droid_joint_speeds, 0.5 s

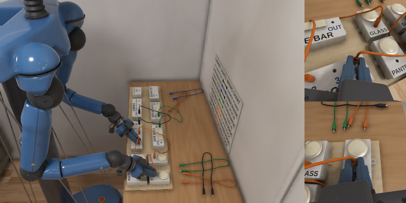R joints -13 -26 116 -3 -39 4, 432 -143 68, 76 14 -64, 17 -98 -1, 10. L joints -23 -34 120 9 -36 -12, 357 72 67, 67 -39 -63, -51 -86 0, 9. Torso joints 788. Base. Camera 387 -907 1059, 4 80 -60, 100 -5 1

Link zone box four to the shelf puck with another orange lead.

[-0.01, 0.00, -0.02, -0.01, 0.03, 0.01, 0.99, 0.01, 0.00, -0.01, 0.03, 0.01, -0.03, 1.00, -0.001, 0.000, 0.000, 0.000]
